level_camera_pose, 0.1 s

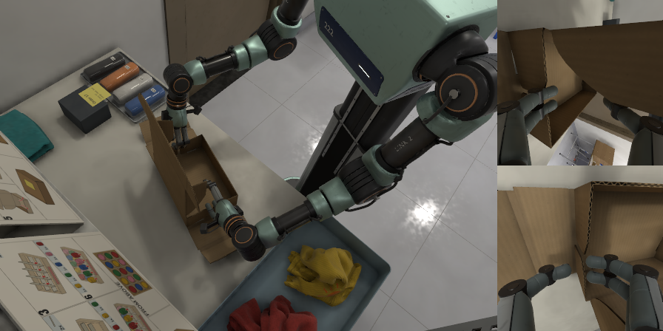R -116 1014 667, -5 95 -31, 52 -25 -82, 19, tips 0 -20 130, 12 16 130, -12 16 130. L 5 973 468, -44 47 76, -24 -88 41, 66, tips 0 42 142, 12 -40 143, -12 -41 143. Base. Camera 1080, 11 86 51, 99 -12 0
R471753417495595469552475418019t500500500i500500500m500500500 L501743367456547576476412541066t500500500i500500500m500500500 B500500500

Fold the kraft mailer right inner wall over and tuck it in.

R469748424500594467551471419039t500491501i500512501m500511501 L501744367455547576477412541079i500485500m500490500
